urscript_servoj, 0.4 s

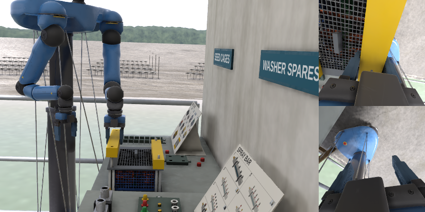R joints 0 -46 143 0 -97 0, 165 -216 995, 0 0 -100, 0 -100 0, 94. L joints -46 34 66 0 -101 -7, 460 -185 1015, 0 1 -100, -80 -59 0, 52. Torso joints 831. Base. Camera 1471 -1359 1459, -54 82 -17, 83 55 4
servoj([-0.0011, -0.8024, 2.4957, -0.0002, -1.6935, 0.0011]) # right
rq_move(0) # right
servoj([-0.8112, 0.5982, 1.1597, -0.0013, -1.7652, -0.1232]) # left
rq_move(114) # left
set_torso([0.831])
set_base([0.000, 0.000, 0.0000])

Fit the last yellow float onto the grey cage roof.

servoj([-0.8104, 0.5961, 1.0931, -0.0012, -1.6964, -0.1239]) # left
rq_move(140) # left
